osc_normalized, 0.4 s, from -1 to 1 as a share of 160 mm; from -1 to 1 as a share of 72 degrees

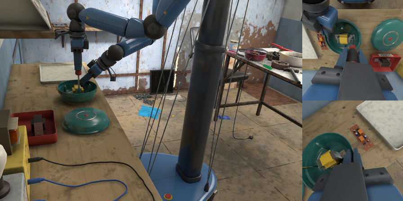R 481 -159 859, 65 -28 -70, -42 -91 -2, 10. L 516 -36 978, 0 0 -100, 19 98 0, 33. Base. Camera 665 1119 1350, -37 -83 -41, -93 37 8

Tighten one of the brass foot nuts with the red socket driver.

[0.000, 0.000, 0.000, 0.000, 0.000, 0.000, 1.00, 0.002, -0.004, 0.000, -0.002, -0.001, -0.044, -0.03, 0.000, 0.000, 0.000]
